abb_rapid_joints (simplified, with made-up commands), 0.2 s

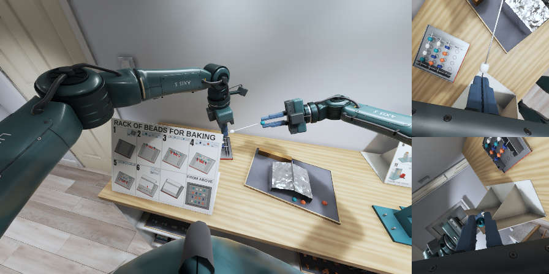R joints 84 61 -94 78 -22 58 24, 550 -239 257, 22 89 -39, -45 -27 -86, 15. L joints 99 -2 -102 59 -71 73 -23, 533 -90 227, 4 -21 -98, -99 -16 0, 1. Torso joints 485. Base. Camera 114 -4 571, 76 -3 -65, -4 -100 0
T_ROB_R: MoveAbsJ [83.7,61.3,-93.9,78.0,-22.2,57.7,24.4], v10, fine, tool0;
T_ROB_R: g_MoveTo 14.9;
T_ROB_L: MoveAbsJ [99.2,-1.7,-102.0,59.1,-71.2,73.0,-22.7], v10, fine, tool0;
T_ROB_L: g_MoveTo 0.9;
Set_torso [485.0];
Set_base [0.0,0.0,0.0];

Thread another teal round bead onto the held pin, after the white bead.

T_ROB_R: MoveAbsJ [83.6,60.1,-94.0,76.6,-22.6,57.8,24.4], v40, fine, tool0;
T_ROB_R: g_MoveTo 11.4;
T_ROB_L: g_MoveTo 0.0;
Set_base [0.0,0.1,0.0];
